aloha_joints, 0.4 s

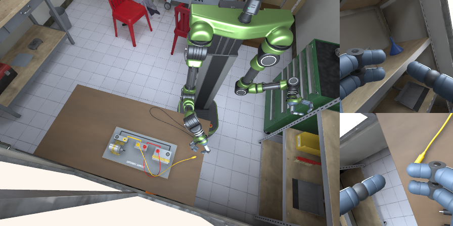R joints 2 13 118 38 -78 126, 629 -162 1003, 49 8 -87, -49 -80 -35, 24, tips 0 -21 130, 12 20 131, -12 20 130. L joints 78 -7 134 82 -98 11, 376 531 1123, 92 37 12, 38 -81 -44, 24, tips 0 21 129, 12 -20 131, -12 -20 131. Torso joints 588. Base. Camera 871 -388 2095, -42 2 -91, -3 100 4
[1.359, -0.116, 2.330, 1.431, -1.713, 0.191, 0.19, 0.000, 0.021, 0.129, 0.012, -0.020, 0.131, -0.012, -0.020, 0.131, 0.040, 0.228, 2.067, 0.663, -1.360, 2.195, 0.19, 0.000, -0.021, 0.130, 0.012, 0.020, 0.131, -0.012, 0.020, 0.130, 0.588, 0.000, 0.000, 0.000]

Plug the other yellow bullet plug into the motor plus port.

[1.359, -0.116, 2.330, 1.431, -1.713, 0.191, 0.19, 0.000, 0.021, 0.129, 0.012, -0.020, 0.131, -0.012, -0.020, 0.131, 0.000, 0.324, 1.898, 0.388, -1.426, 2.603, 0.19, 0.000, -0.022, 0.129, 0.012, 0.020, 0.130, -0.012, 0.020, 0.130, 0.589, 0.000, 0.000, 0.000]
